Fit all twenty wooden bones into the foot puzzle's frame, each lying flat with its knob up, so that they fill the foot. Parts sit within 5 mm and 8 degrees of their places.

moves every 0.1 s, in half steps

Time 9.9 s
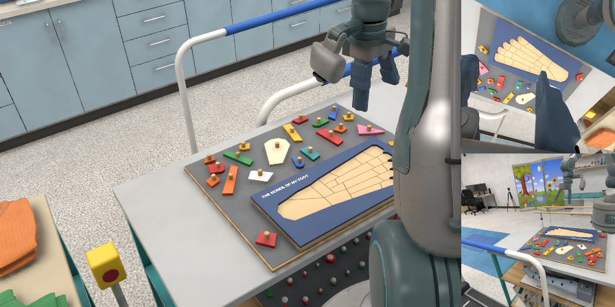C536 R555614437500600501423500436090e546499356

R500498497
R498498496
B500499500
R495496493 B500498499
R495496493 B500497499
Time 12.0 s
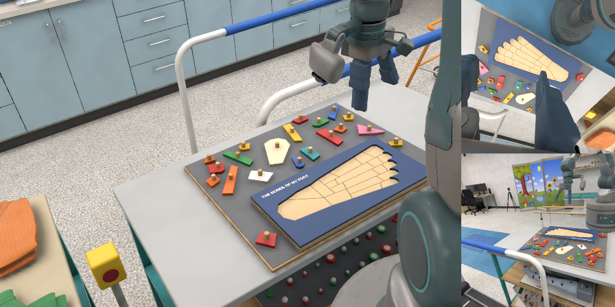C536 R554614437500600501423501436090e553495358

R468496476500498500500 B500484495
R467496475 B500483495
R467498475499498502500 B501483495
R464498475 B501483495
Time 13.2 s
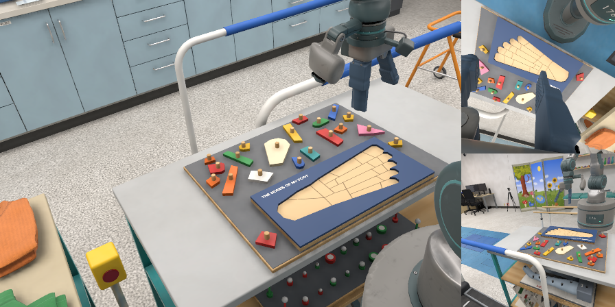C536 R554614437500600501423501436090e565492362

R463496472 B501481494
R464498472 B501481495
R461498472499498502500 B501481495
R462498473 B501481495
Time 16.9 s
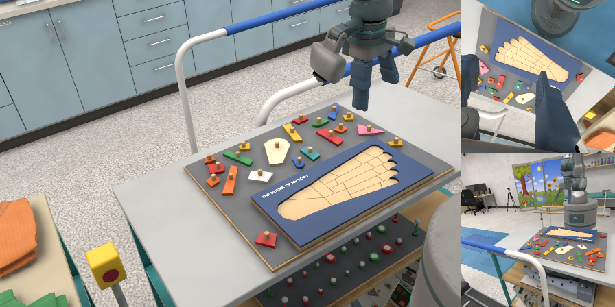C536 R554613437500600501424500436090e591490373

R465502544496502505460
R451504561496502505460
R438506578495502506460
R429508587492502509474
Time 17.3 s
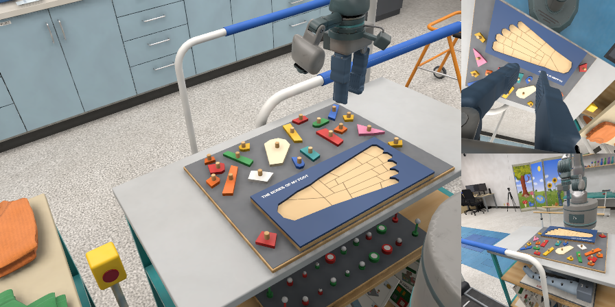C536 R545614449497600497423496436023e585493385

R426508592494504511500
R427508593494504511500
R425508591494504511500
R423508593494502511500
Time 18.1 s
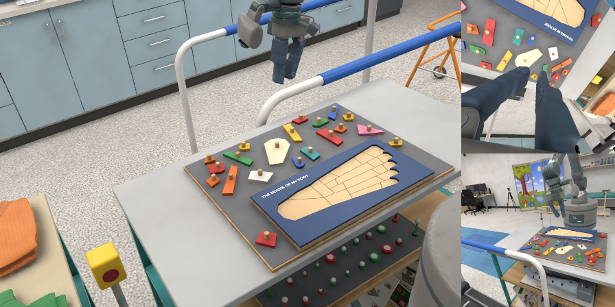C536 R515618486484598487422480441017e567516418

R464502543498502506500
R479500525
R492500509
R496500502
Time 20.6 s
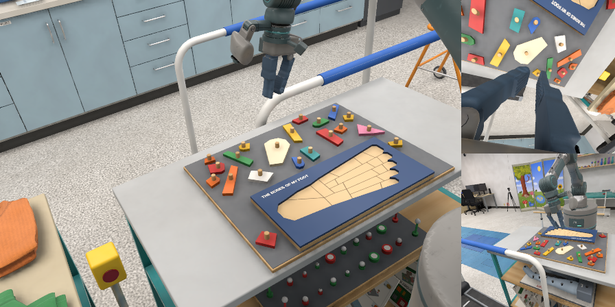C536 R510633492481597486422476442017e564535424

R501542498e497550505
R501540498e498548503
R501536498e498548503
R501538498e498550503
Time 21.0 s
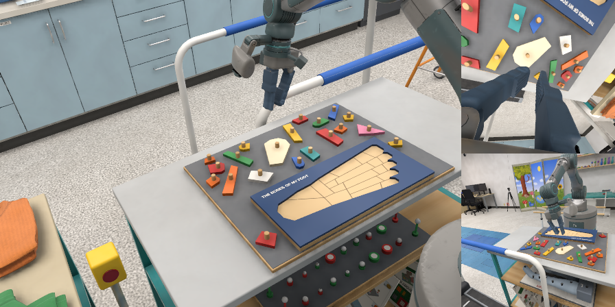C536 R510641492481597486422476442017e564544424

R501540498e498550503
R501542498e497550505
R501542498e498548503
R501542498e497550505
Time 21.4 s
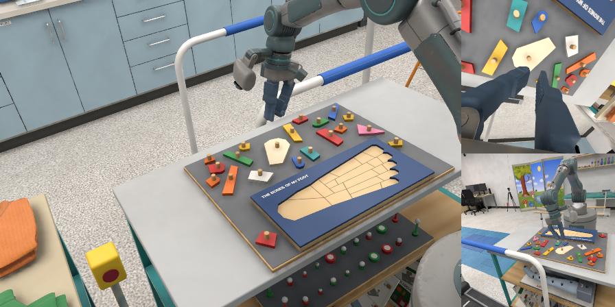C536 R510650493481597486422476442017e564553424

R501540498e498550503
R501542498e498550503
R501540498e498548503
R501534498e496546502
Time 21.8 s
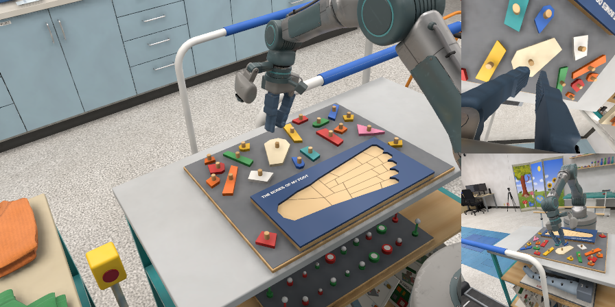C536 R510659493481597486422476442017e564561424

R499524497e498542499
hold
R501502498
hold
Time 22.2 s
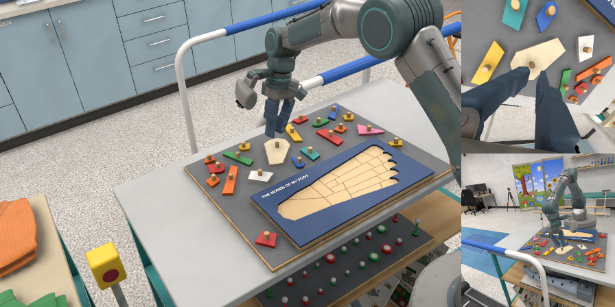C536 R510662492481597486422476442017e564566423

hold
hold
hold
R508512491
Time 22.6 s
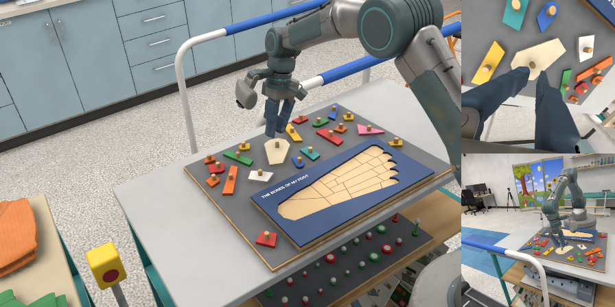C536 R510663493481597486422476442017e564566424

R515524484502500501500
R515532484
R509528489
R503528495
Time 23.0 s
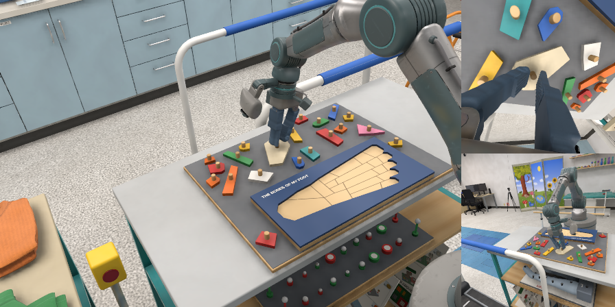C536 R512669490481597486422476442017e565565423

R501522498
R501514498
R501506498500500500493
hold
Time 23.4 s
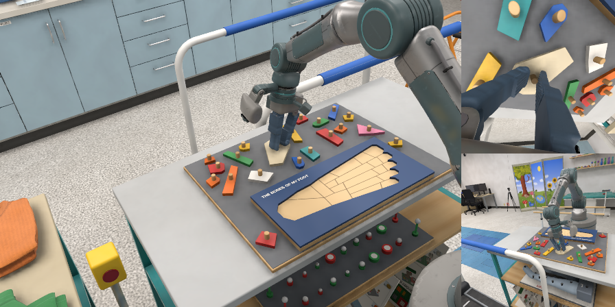C536 R512672490481597486422476442017e565567424

hold
hold
R501498498500500500497
hold
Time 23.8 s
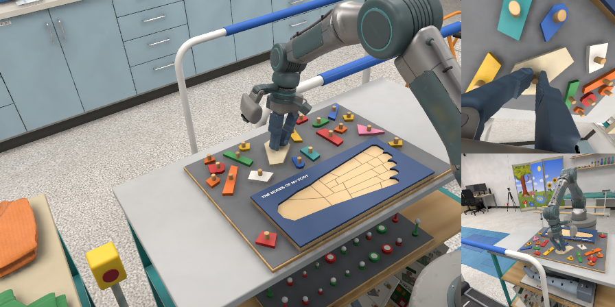C536 R512672490481597486422476442011e565567424

hold
R501492498
R501484498
R501472498
R502460497501498498500
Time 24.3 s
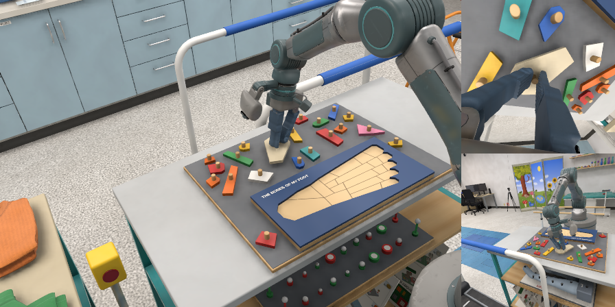C536 R512669490481597486422476442011e565566424

R503454485501490498500
R504454469500476500500
R508462445500456500500
R512470424500440500500
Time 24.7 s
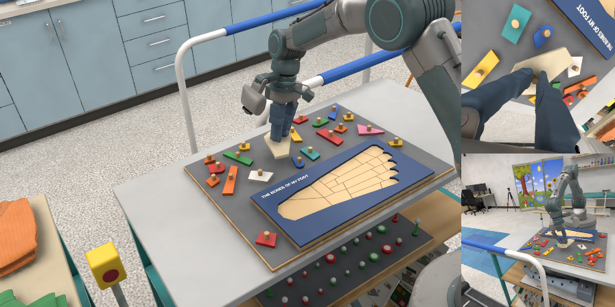C536 R513661483485597483436477426011e566561419

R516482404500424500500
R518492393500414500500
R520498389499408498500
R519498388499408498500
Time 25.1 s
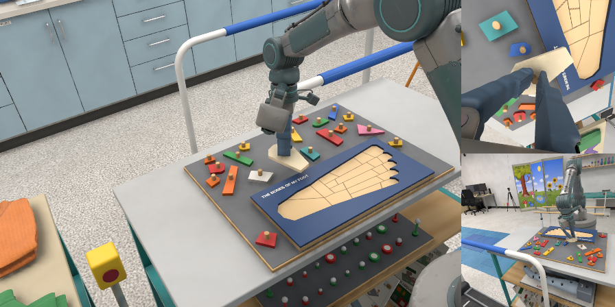C536 R517660462497598478488478403011e566553408

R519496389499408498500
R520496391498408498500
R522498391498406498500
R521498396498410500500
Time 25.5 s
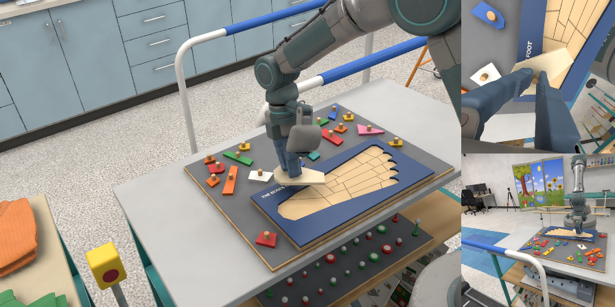C536 R521660440511598481549478416011e567546396

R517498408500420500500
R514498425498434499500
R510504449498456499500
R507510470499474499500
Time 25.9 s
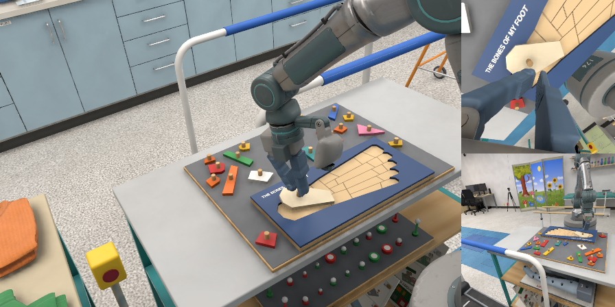C536 R523661427518598487578478442007e568541385

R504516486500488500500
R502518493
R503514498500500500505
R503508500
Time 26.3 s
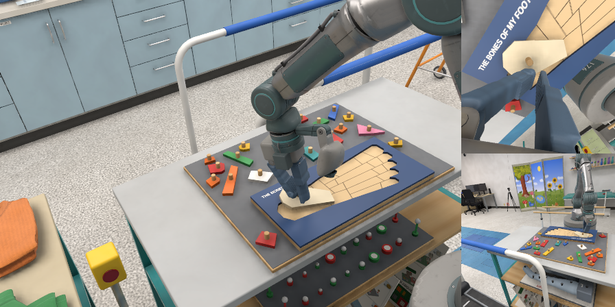C536 R523664426519598488580478445008e567542385

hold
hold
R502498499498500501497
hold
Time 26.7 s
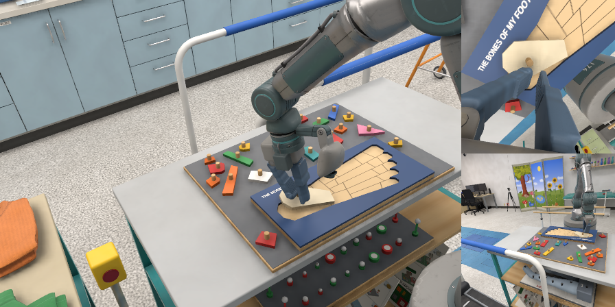C536 R523664426518598488581478445009e567542386

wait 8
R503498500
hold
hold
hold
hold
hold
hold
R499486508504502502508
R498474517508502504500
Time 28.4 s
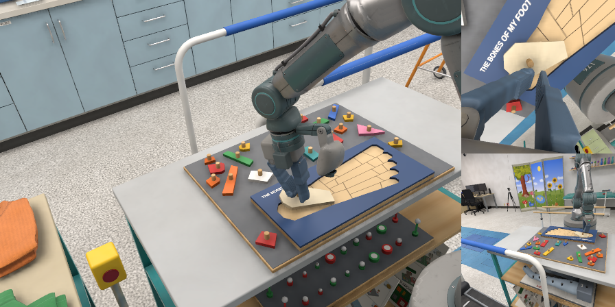C536 R523664427518598488580479444010e567542386

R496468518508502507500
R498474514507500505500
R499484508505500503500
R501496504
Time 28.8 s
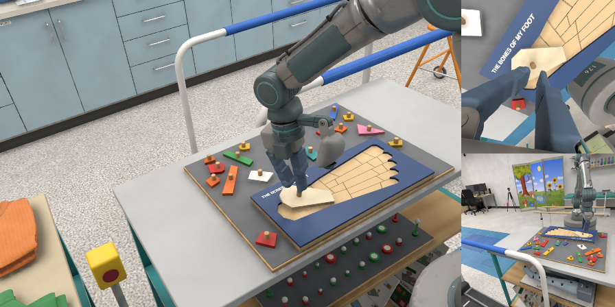C536 R522659430514599493581484443017e570540384

hold
hold
hold
R506508505499500498500
R510520513498498497500
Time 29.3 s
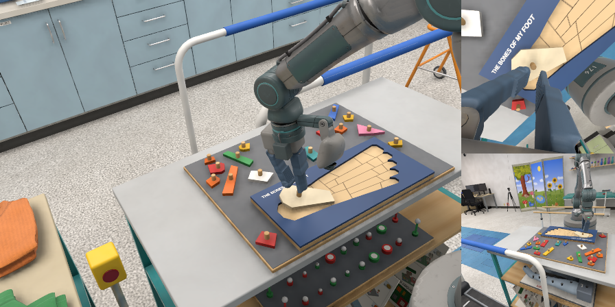C536 R522660430515599493581484443017e570540384

R509528515
R507528509
R504524502
R503522500
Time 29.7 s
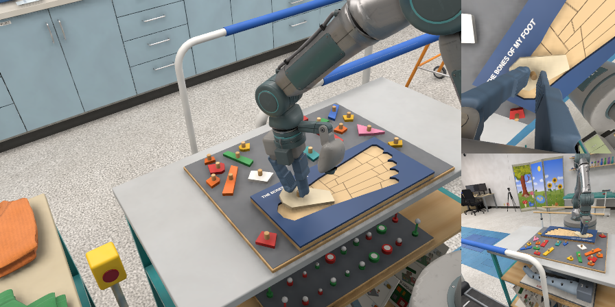C536 R523666433516598492581482444017e567543388

R500514500
R502506499500500500493
R502502499
hold
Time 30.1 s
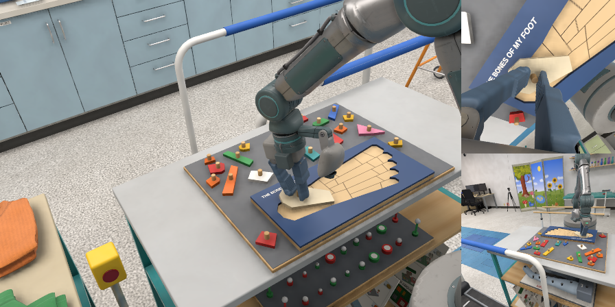C536 R523668433516598492581482444012e566543389

hold
R502496499
R502492499
R502484499
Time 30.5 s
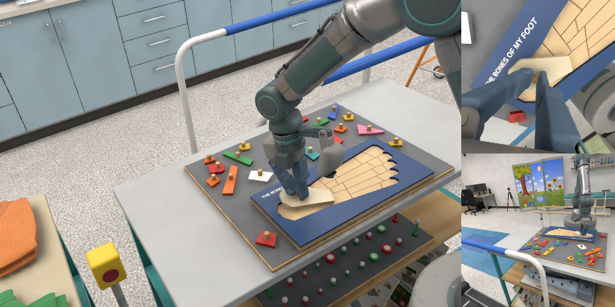C536 R523668433516598492581482444011e566543389

R502472499
R502462499
R501454494500492500500
R502456486497484500500
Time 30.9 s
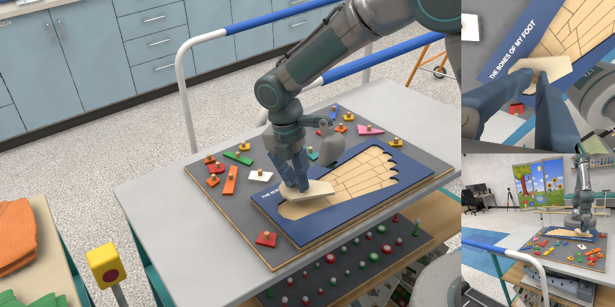C536 R523660432516598492583482447011e569541386

R499470476495472496500
R499488471495466496500
R500510474495470496500
R502522483496480497500
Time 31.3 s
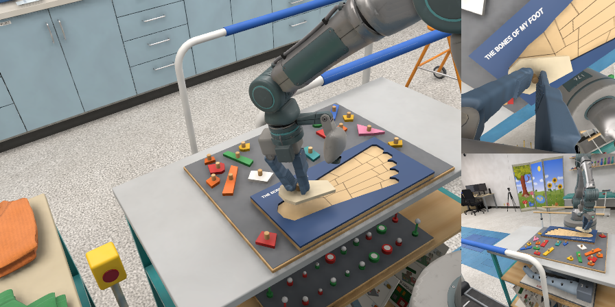C536 R523659427520598493591479465011e569540383

R503526492
R503522497
R502514499
R502508499
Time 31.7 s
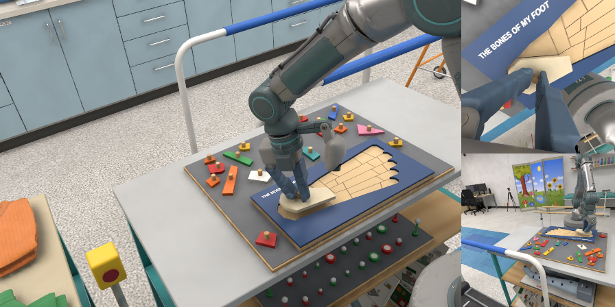C536 R523664427521598493592478467011e567542384

hold
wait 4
R502496499500498500500
hold
hold
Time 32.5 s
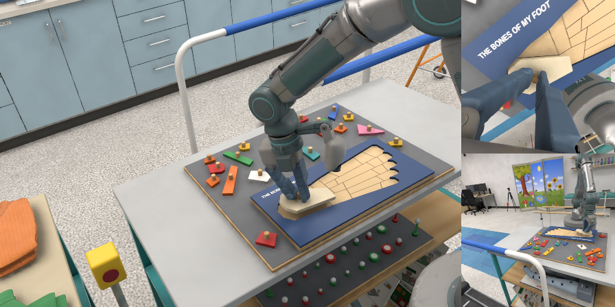C536 R523664427521598493592478468011e566542385

hold
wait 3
R501506497501500497500
R503514497500500496500
R503518497
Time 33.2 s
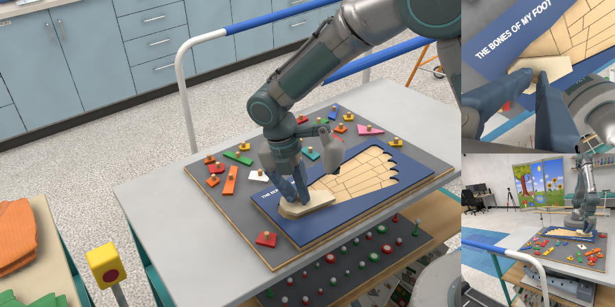C536 R523666426523597493592476468011e565542385

R502514499
R502510499
R502508499
R498506496
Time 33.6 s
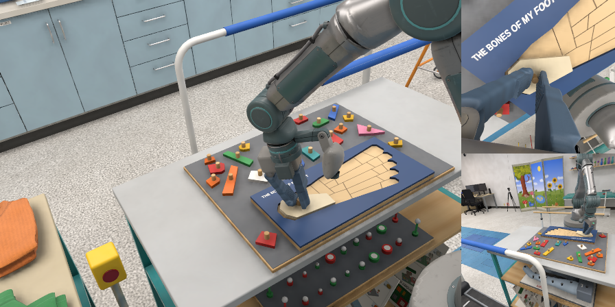C536 R523669426523597493592476468011e564543386

R493504494
R493500494
R496498495
hold
